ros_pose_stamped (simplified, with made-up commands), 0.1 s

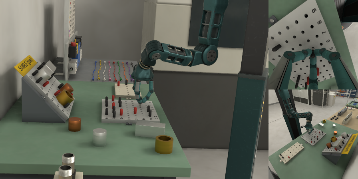R 328 178 53, 0 0 -100, -85 53 0, 6, tips 0 -13 151, 9 5 152, -9 5 151. Base. Camera -238 1686 499, 36 -90 -24, -92 -38 6
pose: {position: {x: 0.3283, y: 0.1783, z: 0.0535}, orientation: {x: 0.483, y: -0.876, z: 0.001, w: 0.001}}
gripper: {position: 0.0057}
thumb: {thumb_x: 0.0000, thumb_y: -0.0126, thumb_z: 0.1513}
index: {index_x: 0.0090, index_y: 0.0052, index_z: 0.1517}
middle: {middle_x: -0.0090, middle_y: 0.0052, middle_z: 0.1513}
base: {forward: 0.0000, left: 0.0000, turn_left: 0.000}

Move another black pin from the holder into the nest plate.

pose: {position: {x: 0.3274, y: 0.1781, z: 0.0485}, orientation: {x: 0.483, y: -0.876, z: 0.001, w: 0.001}}
gripper: {position: 0.0018}
thumb: {thumb_x: 0.0000, thumb_y: 0.0036, thumb_z: 0.1422}
index: {index_x: -0.0110, index_y: -0.0083, index_z: 0.1376}
middle: {middle_x: 0.0091, middle_y: -0.0068, middle_z: 0.1382}
base: {forward: 0.0002, left: 0.0000, turn_left: 0.000}
